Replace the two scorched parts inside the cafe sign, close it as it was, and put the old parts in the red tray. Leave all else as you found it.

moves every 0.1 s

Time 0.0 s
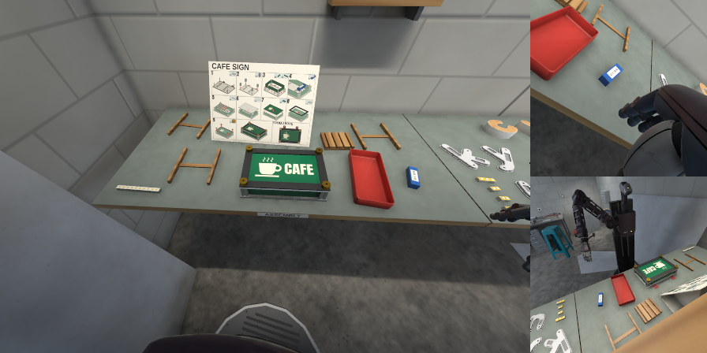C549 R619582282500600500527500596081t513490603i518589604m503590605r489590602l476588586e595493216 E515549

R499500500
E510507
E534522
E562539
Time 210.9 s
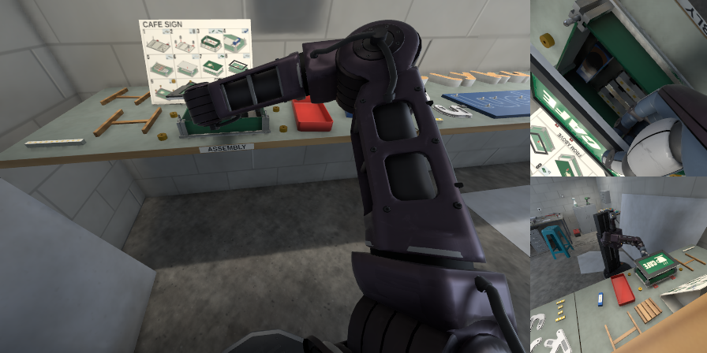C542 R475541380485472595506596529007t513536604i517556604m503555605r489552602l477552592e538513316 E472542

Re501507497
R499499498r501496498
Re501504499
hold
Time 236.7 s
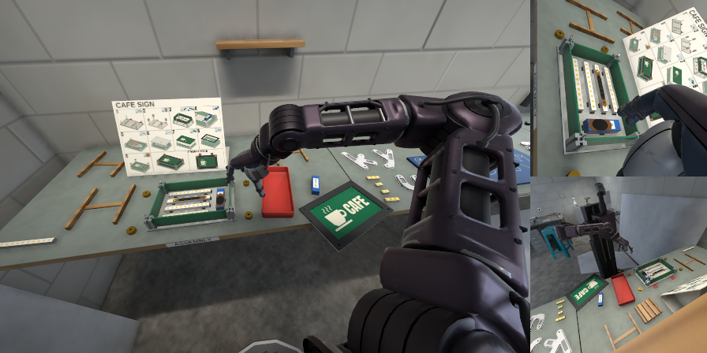C542 R491580330500600500416500554081t513489603i520589604m505589606r492534556l482532551e578532311 E472542

hold
R499500499
hold
R498500500t500504501i500496501m500496500
R494505504500497499500t500512501i500488501m500488500
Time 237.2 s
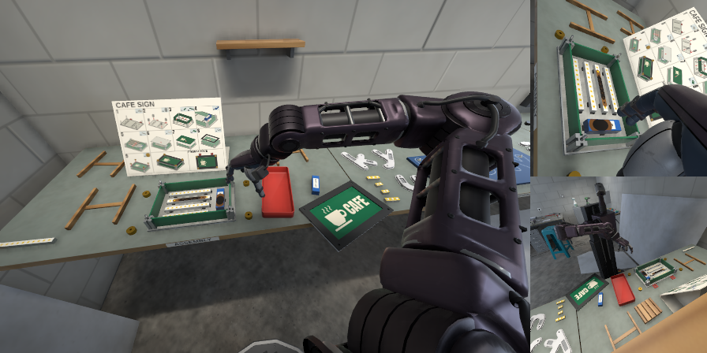C542 R491580329500600500416500554081t513489603i520589604m505589606r492534556l482532551e577532311 E472542

R488512510500492498500i500486501
R480520517499487497500t500513500i500488500m500489500
R474526523498482496500t500511500i500489500m500489500
R472528526498480496500t500513500i500489500m500488500e463508519
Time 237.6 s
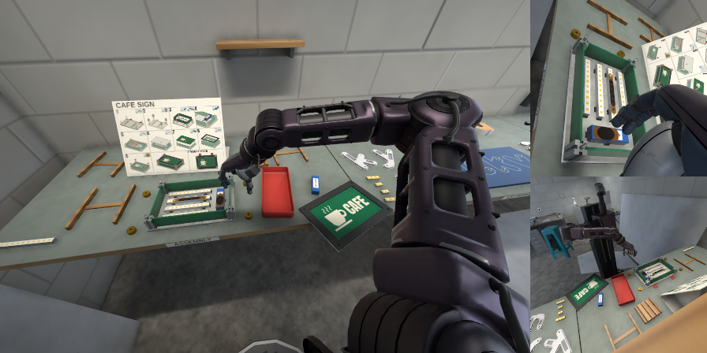C542 R485586335504600498409504541059t513504604i520574605m505576606r492534556l482532551e568533317 E472542

R472528525499481496500t500512500i500489500m500488500e463510517
R473528524500482496500t500505500i500495500m500494500
R473528524500481496500t500503500i500496500m500495500
R473528524500481496500t500499500m500498500
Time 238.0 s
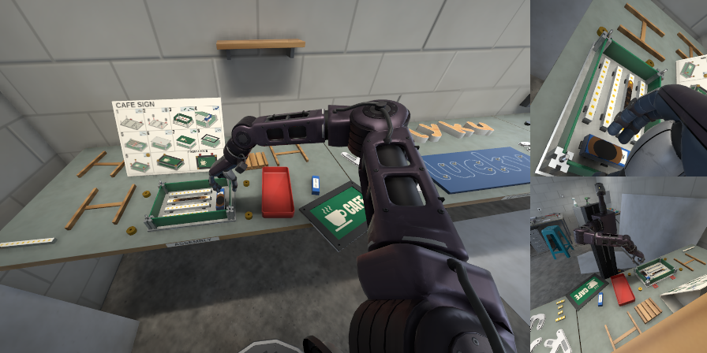C542 R472600347512599498401512510036t513515605i520563606m505563606r492534556l482532551e551540324 E472542

R474527524501481496500t500509499i500494499m500495499r500500499l500501498
R478522519502484497500t500502499i500498499m500498499r499500500l500500499
R484516514501488498500t500512498i499494499m500494498r500500498l500500498
R491508507501494499500t500498500i500502500m500501500r500500501l500500501
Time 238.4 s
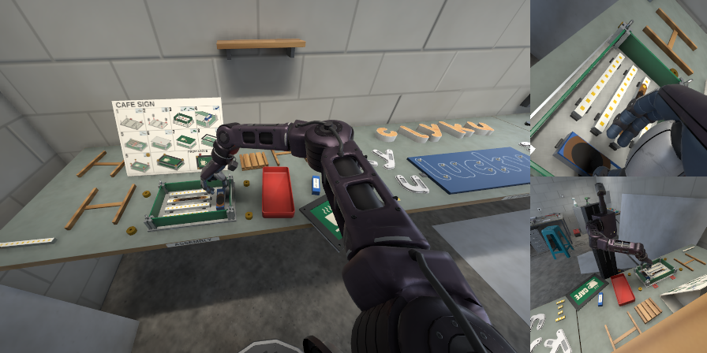C542 R464609355516599501402516489027t513519604i520559605m505560605r491534555l482533549e534550326 E472542

Ri500503501
Rr500500501
hold
hold
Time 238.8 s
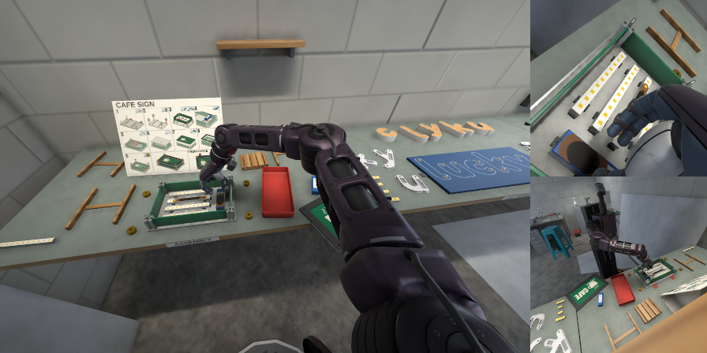C542 R463610357517599502402517486031t513518604i520561606m505561605r492534556l482533550e532551326 E472542

hold
R500499499
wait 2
R500504499
R500510499
R500517499
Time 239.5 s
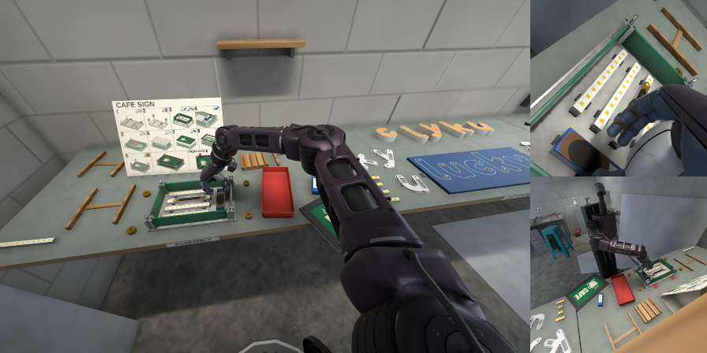C542 R463612357517599502402517486031t513518604i520561606m505561605r492534556l482533550e532552327 E472542

R500523499
R499523498e495511500
R499520498e496507499
R499514499e497505499
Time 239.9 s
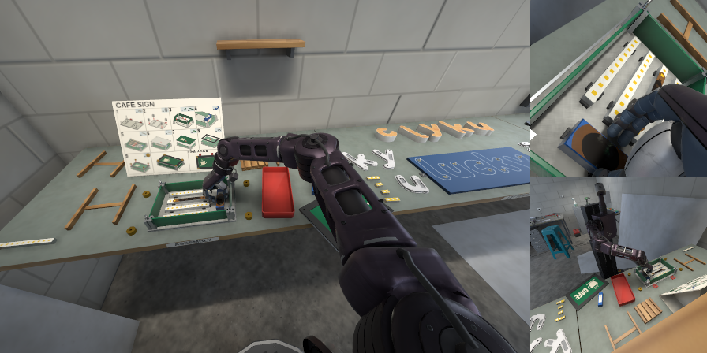C542 R463621357517599502402517486031t513518604i520561606m505561605r492534556l482533550e531557326 E472542

R500509499i500499499e498507500
Rt500508499i500495499m500497499r500500499l500500499
R499500498t501518496i499490498m500492498r500500498l500500498
Rt502527491i499487497m499488496r500500497l501500498
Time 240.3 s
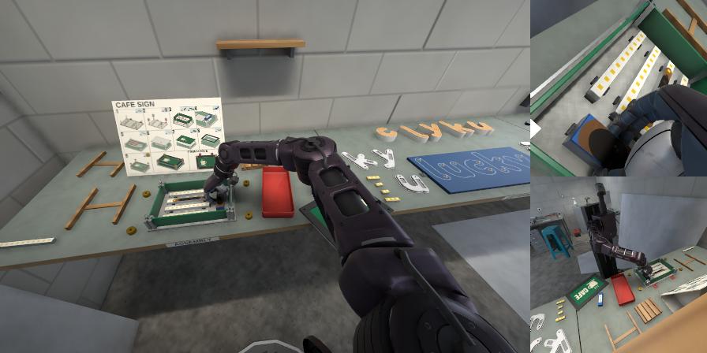C542 R463624357517599502402517486026t513520604i520557605m505559604r492534555l482533549e530558326 E472542

Rt502526491m499489496l501500498
Rt503527490i499489497m500488496r500500498l501500498
Rt503528490i498487496m500486495r500500498
Rm500489496r500500498l500500498
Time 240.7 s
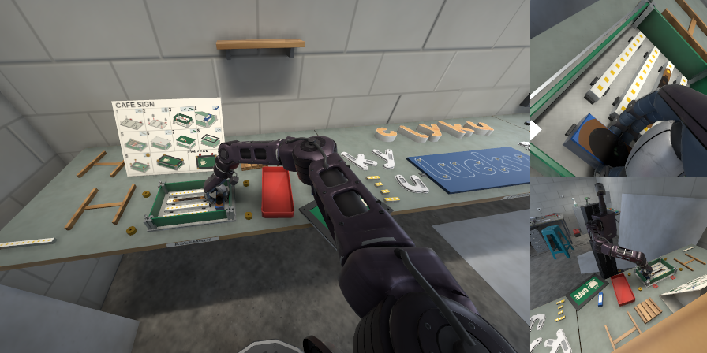C542 R463624357517599502402517486023t513521604i520557605m505557604r492534552l483533547e530558326 E472542

Rr500500498l500500498
hold
Ri499487496r500500498l500500498
R498500499500500498500
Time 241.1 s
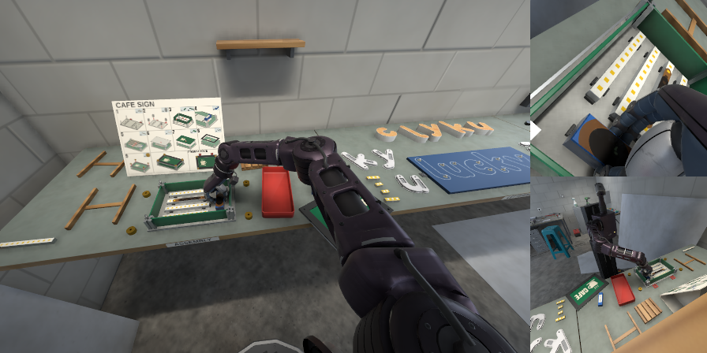C542 R462624357517599502402517486023t513521604i519556605m505556604r492533550l482533545e530558326 E472542

R498499499501500496500
R498499499501500495500r500501498l500501499
R497499498501500494500
R498498498501500495500
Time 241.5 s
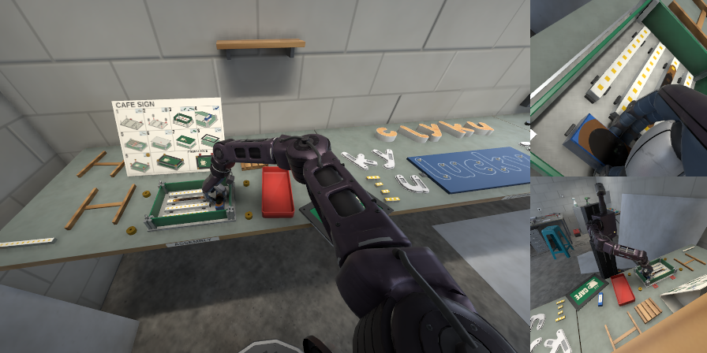C542 R462624357523597503404523486023t513521604i519556605m505556604r492534548l482534544e527557326 E472542

R498497498
R498494498r499501499l500501499
R499491498
R499491499
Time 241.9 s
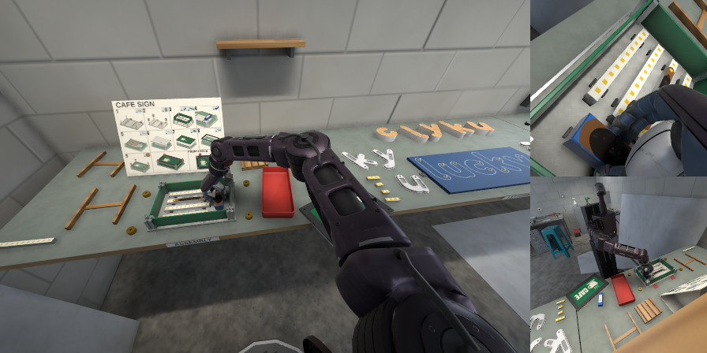C542 R462622356525597504404525486023t513522604i520557605m505557604r491535547l482535543e526555326 E472542

hold
R500498499
hold
hold
R500494499
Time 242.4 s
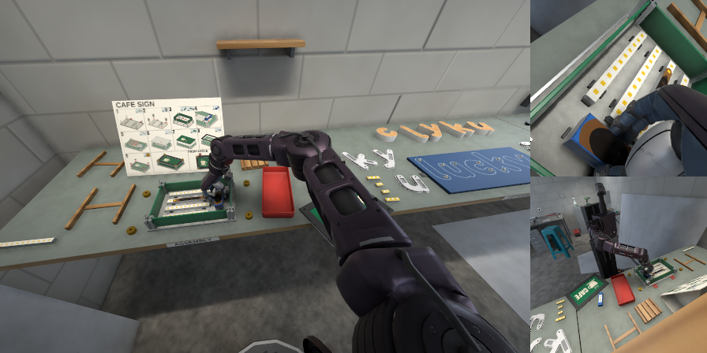C542 R462621356525597504404525486023t513522604i520557605m505557604r491535547l482535543e527555326 E472542

R500488499
R502481500500501500500
R507477503500503500500
R521481511500510501500e521485501
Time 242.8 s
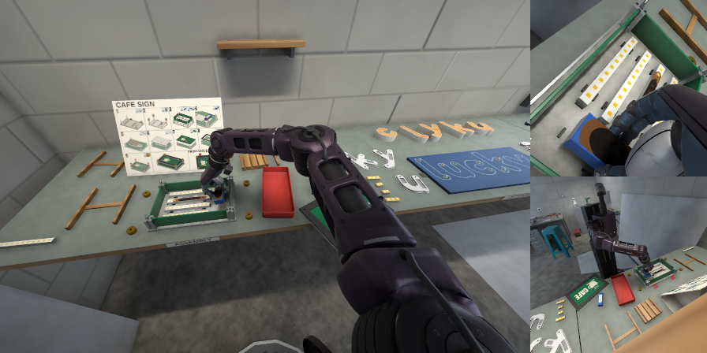C542 R464614357525597503404525488023t513522604i520557605m505557604r491535547l482535543e529551326 E472542

R536489519500517502500
R549496526500522502500
R556501530500525502500
R558503531500526502500e540500495
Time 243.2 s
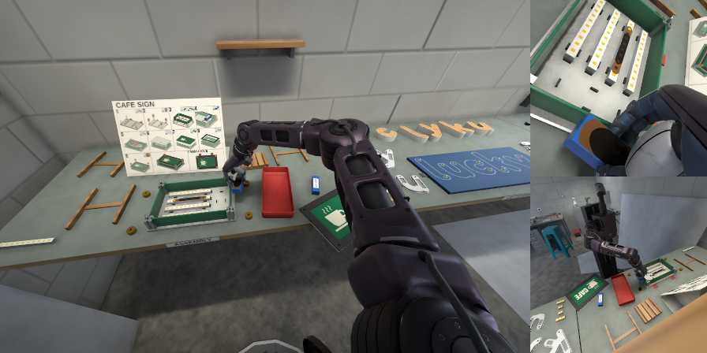C542 R482612368522597496404522517023t513522604i520557605m505557604r491535547l482535543e545549326 E472542

R558503531501527502500e537498493
R556502530502526502500e533500492
R553501528502524502500e527502493
R541501521501519502500
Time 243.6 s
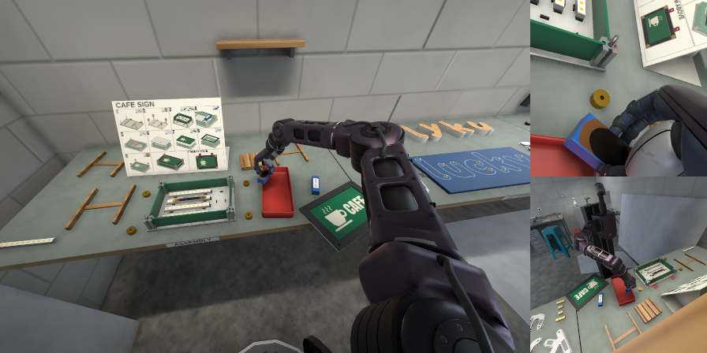C542 R506613381516598490417519552023t513522604i520557605m505557604r491535547l482535543e558549323 E472542

R527500514501513501500
R512500506501506500500
hold
R500499499
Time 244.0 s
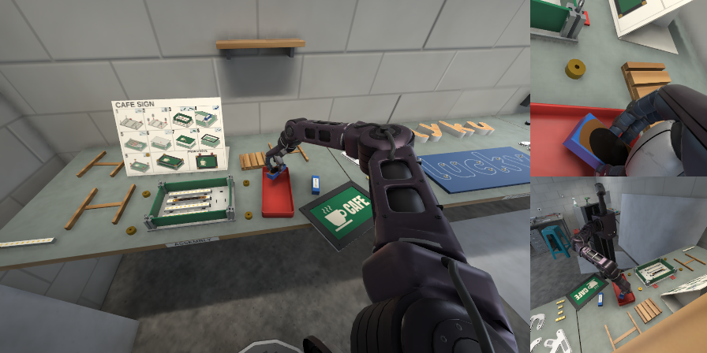C542 R514613385513599489423517562023t513522604i520557605m505557604r491535547l482535543e561549322 E472542

hold
R500500499
R499506499
R499513499
R499519499
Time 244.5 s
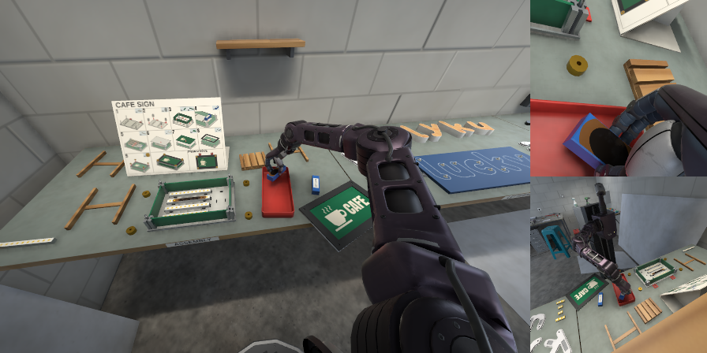C542 R514615385513599489423517562023t513522604i520557605m505557604r491535547l482535543e561551323 E472542

R499522499
R499517499
R499509499t502521493i499489497m500491497r500501500
Rt501507498i500496499m500497499
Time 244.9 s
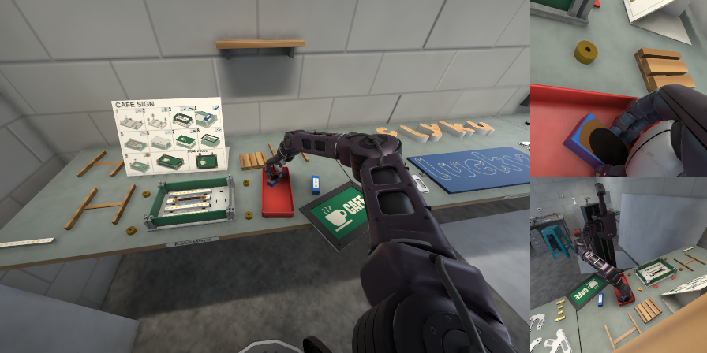C542 R513623385513598489423517562023t513522604i520557605m505557604r491535547l482535543e559555323 E472542

Rt500499500i500501500m500501500r500499500
R500499499t500497500i500503500m500503500r500499500
Rt500495500i499505500m500505500
Rt500494500i500506500m500506500r500500503l500499503
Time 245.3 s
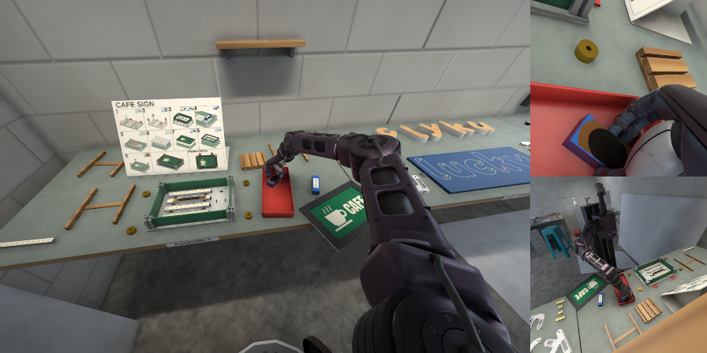C542 R513624385513599489423517562029t513518604i520560605m506560605r491535547l482535542e559555323 E472542

Ri500504500m500503500r500499503
Rt500498500r500499506l501498505
Rl500499502
R500499498t500501500
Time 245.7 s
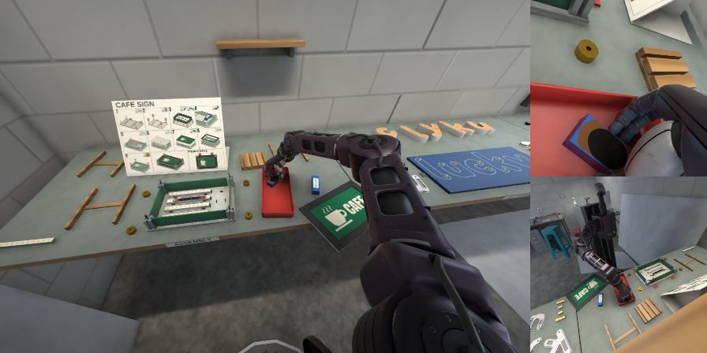C542 R513624385513599489423517562037t513514604i520564605m506564605r492534551l482533547e559555323 E472542

Rr500500502l500500501
Rr500500502
hold
Rl501500501
Rr500500501l501500501
R500499498l500500501
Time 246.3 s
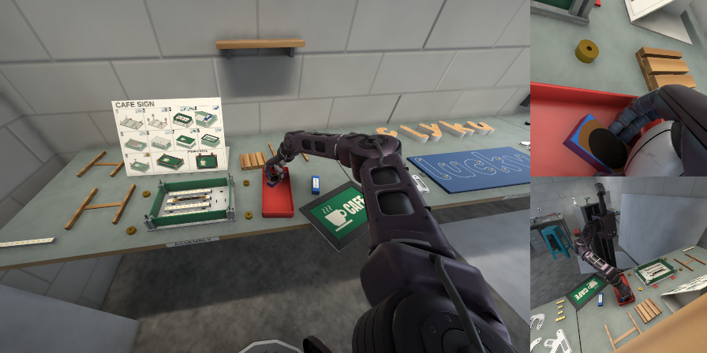C542 R514624385513599489423517562036t513515604i520564605m506563605r492534555l482533549e559555323 E472542

R499496496500499500500l500500502
R495489491499496501500
R490479482498491503500
R487468472498485505500
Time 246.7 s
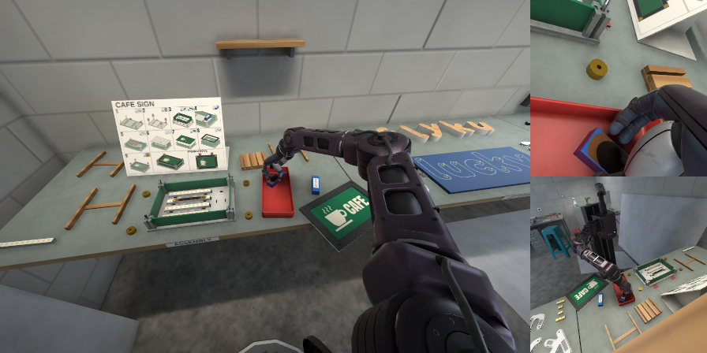C542 R511618380512599489417516554036t513515604i520564605m506563605r492533556l482533550e562553322 E472542

R485459462498480506500
R485453453498477507500e523476489
R487449444499473507500e526472485
R491450437501471507500e528480483
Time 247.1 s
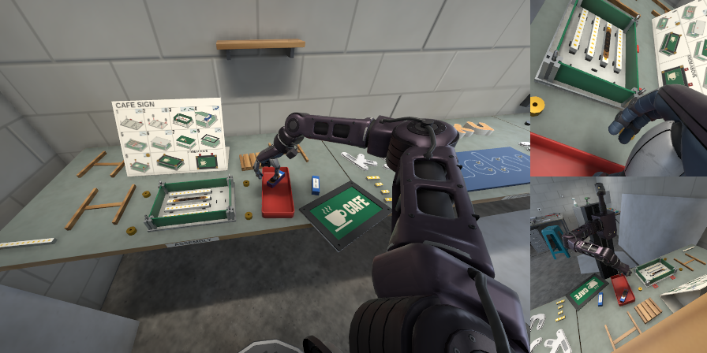C542 R505599360506599491403508521036t513515604i520564605m506563605r492533556l482533550e572544317 E472542

R495454433502470506500e527487482
R500459434502471505500e526490481
R504467440503474504500e522494483
R505475450503478503500e519497485
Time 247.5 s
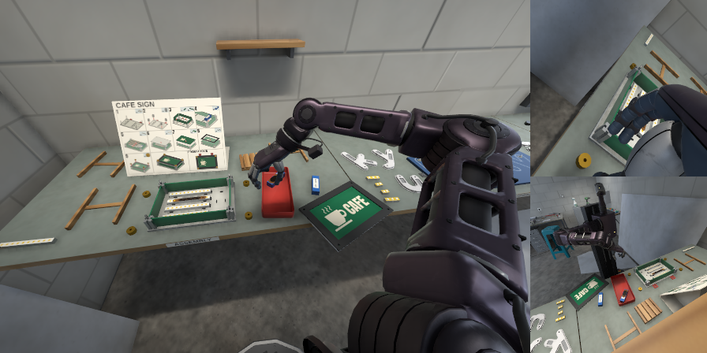C542 R505584337502600497401501486036t513515604i520564605m506563605r492533556l482533550e583540310 E472542

R505483462502483502500e513499489
R503490477501489501500
R501496490
hold
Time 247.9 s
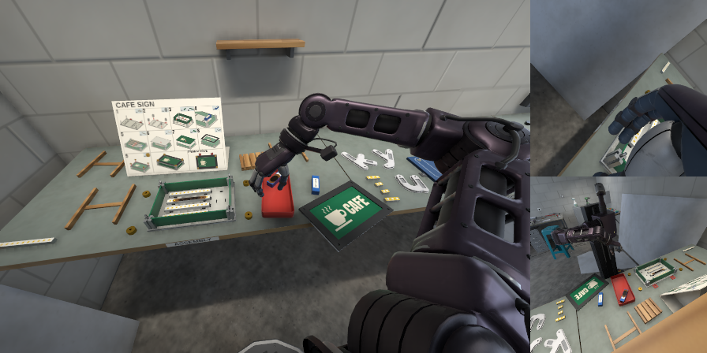C542 R507579326500600500405500470036t513515604i520564605m506563605r492533556l482533550e587539306 E472542

R499500499
hold
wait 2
R505504506500502499500m500501500
R512510514501504498500
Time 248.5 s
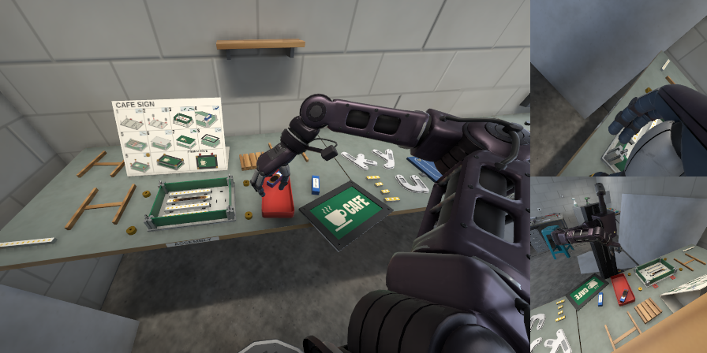C542 R508581328501600500404501472037t513515604i520564605m506564605r492533556l482533550e587540306 E472542

R523517525501507498500
R531523534501509497500
R536527540501511496500
R538529542501512495500
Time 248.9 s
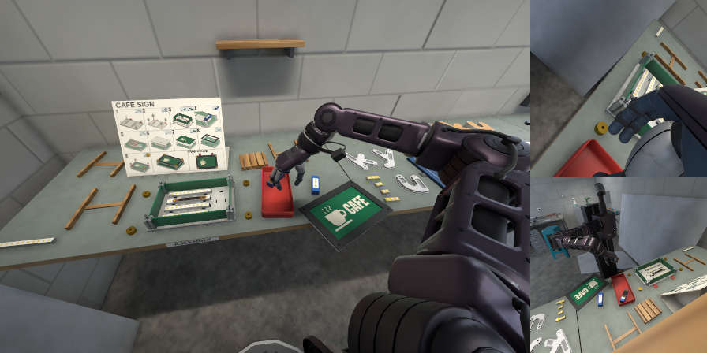C542 R522591343505600500401505485037t513515604i520564605m506564605r492533556l482533550e590544304 E472542

R538529543501512495500e500503500
R538528543501512495500
R538528543501512495500
R537528543501512495500
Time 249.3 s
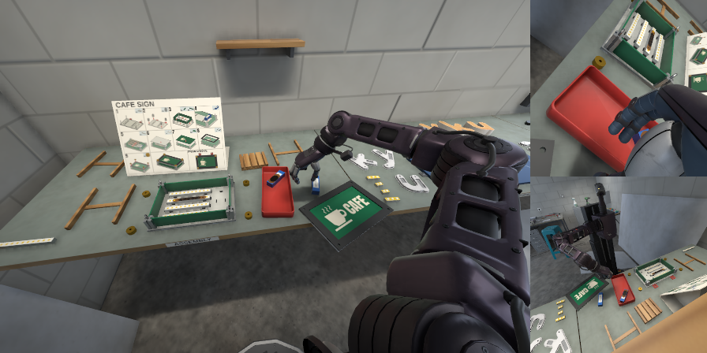C542 R538603361511599498401511503037t513515604i520564605m506564605r492533556l482533550e588546306 E472542

R537527542501512495500
R534525540501511496500
R526519530501508497500
R517513520501506497500
